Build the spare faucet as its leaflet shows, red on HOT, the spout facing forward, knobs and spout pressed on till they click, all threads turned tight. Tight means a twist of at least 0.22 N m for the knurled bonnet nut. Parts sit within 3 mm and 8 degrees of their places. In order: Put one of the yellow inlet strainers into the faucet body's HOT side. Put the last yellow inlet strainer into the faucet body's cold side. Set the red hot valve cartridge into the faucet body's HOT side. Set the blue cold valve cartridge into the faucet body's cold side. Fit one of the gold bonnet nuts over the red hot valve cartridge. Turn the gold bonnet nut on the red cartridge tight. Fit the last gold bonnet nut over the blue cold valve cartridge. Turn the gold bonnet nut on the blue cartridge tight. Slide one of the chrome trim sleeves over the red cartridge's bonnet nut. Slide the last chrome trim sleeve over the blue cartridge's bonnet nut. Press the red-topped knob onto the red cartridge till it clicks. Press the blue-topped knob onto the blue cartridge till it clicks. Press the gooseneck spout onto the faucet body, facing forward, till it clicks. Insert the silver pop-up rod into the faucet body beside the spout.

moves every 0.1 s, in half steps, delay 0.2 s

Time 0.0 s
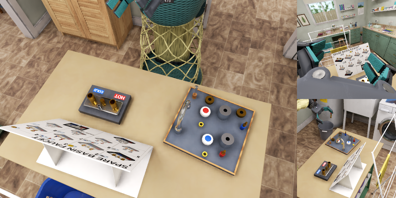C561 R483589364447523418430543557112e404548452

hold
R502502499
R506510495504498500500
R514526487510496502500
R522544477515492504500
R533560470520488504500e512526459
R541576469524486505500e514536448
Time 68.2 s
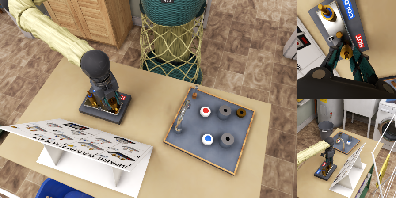C561 R454686356501600501591499542033e366626438

R501500502501600502500e502494499
R501500502500600500500
R501500502500600500500
R501500502500600500500
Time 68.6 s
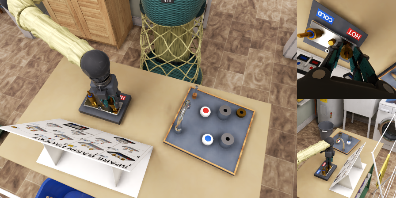C561 R454686356500600501596500470033e366624438

R501500502500600500500e502494499
R503500501500600500500
R503500501500600500500
R503500501500600500500e502494499
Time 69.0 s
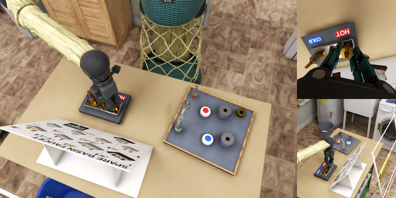C561 R454686356500600501548501412033e366622438

R503500501500600500500
R503500501500600500500
R502500499500600500500
R502500499500600500500e502496499
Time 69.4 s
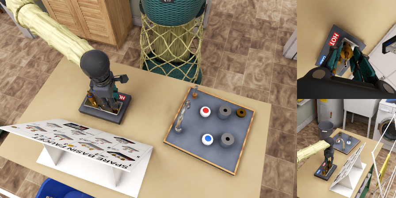C561 R454686356500600501474501403033e366619439

R502500499500600500500
R502500499500602500500
R502500499498602501500
R502500499498600501500e501492502
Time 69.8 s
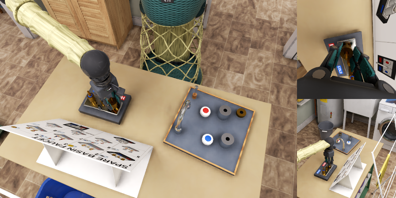C561 R454686356500600501414501449033e367617439

R502500499500600500500
R502500499500600500500
R502500499500600500500
R502500499498602501500e501490502
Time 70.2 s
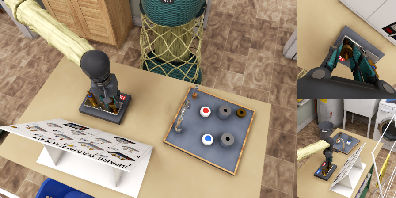C561 R454686356500600501402500522033e367614439

R502500499498600501500
R500500500500600500500
R500498500500602500500e503488501
R500498500500600500500
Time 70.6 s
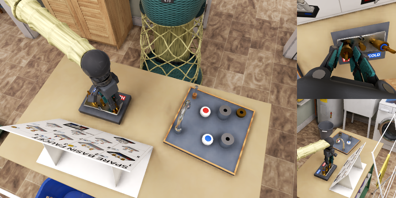C561 R454686356500600501446500584033e368611439

R500498500500580500511
R500498500500540500500
hold
hold
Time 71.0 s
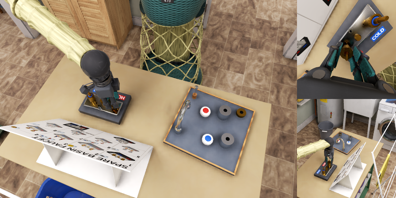C561 R454686356500600501499499600045e369609439

hold
hold
R503500501500458500500
R502500499500414500500e497518497
R500500500500398500500
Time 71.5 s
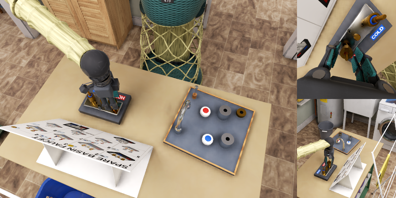C561 R454686356500600501494499600044e369609439

R500500500500398500500
R501500502500398500500e497514499
R502498499500398500500
R500500500500398500500
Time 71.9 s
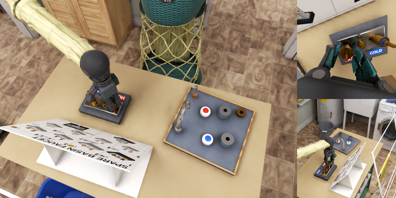C561 R454686356500600501426500568044e368613439

R500500500500398500500e496516500
R501500502500398500500
R500500500500398500500
R502500499500396500500e497514499
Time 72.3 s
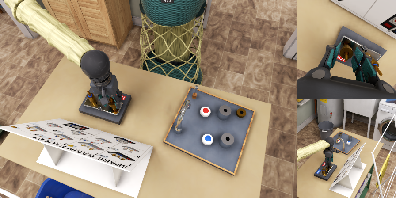C561 R454686356500600501400500496044e367616439

R502500499500398500500
R501500502500398500500
R501500502500396500500e497516499
R503500501500396500500
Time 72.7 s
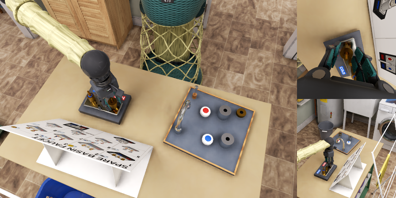C561 R454686356500600501432501427044e367618439

R502500499500398500500
R500500500500398500500
R500498500500398500500e499512498
R502498499500398500500
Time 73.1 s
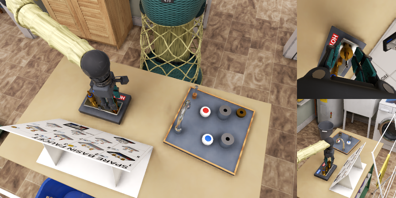C561 R454686356500600501504501400044e366620439

R502500499500398500500
R501502502500398500500e501512497
R501500502500396500500
R500500500500398500500e501510497
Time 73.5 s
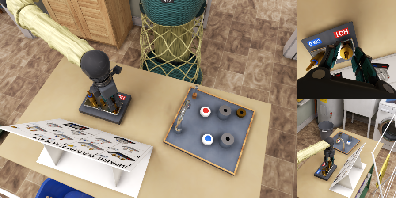C561 R454686356500600501573500432044e366623438

R502498499500406500500
R502498499500442500500
R500498500501480502500
hold
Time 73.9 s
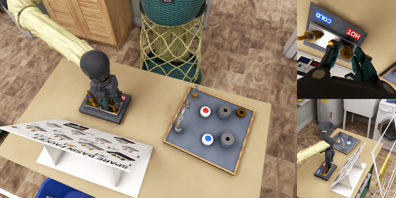C561 R454686356501600501600499497044e366624438

R503500501500500500485
hold
hold
R500500500
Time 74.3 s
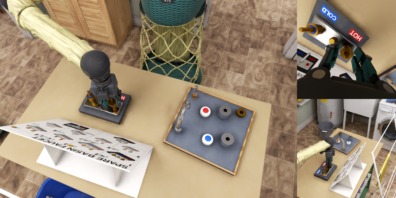C561 R454686356500600501600500501033e366624438

R500500500500508500500
R500500500500544500500e500500500
R500500500500582500500
R500500500500600500500e502496499
